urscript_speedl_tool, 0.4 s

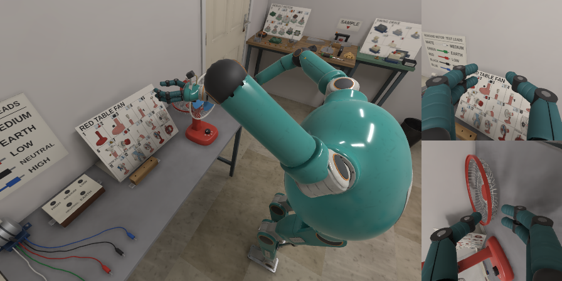R 75 722 1105, -89 46 1, 46 89 -3, 31, tips 0 -25 146, 12 23 146, -12 23 146. L -176 394 654, -99 -1 14, 14 -3 99, 45, tips 0 31 146, 12 -30 147, -12 -30 146. Base. Camera 796, 2 71 70, 100 -2 0

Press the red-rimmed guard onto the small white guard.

speedl(in_tool([-0.007, -0.011, 0.140, -0.03, 0.03, -0.03]), a=5) # right
rq_move(209) # right
set_thumb([0.000, 0.017, -0.005]) # right
set_index([0.000, -0.009, -0.003]) # right
set_middle([0.000, -0.012, -0.003]) # right
speedl(in_tool([0.000, 0.000, 0.000, 0.00, 0.00, 0.00]), a=5) # left
rq_move(165) # left
set_thumb([0.000, 0.000, 0.000]) # left
set_index([0.000, 0.000, 0.000]) # left
set_middle([0.000, 0.000, 0.000]) # left
set_base([0.000, 0.000, 0.000])
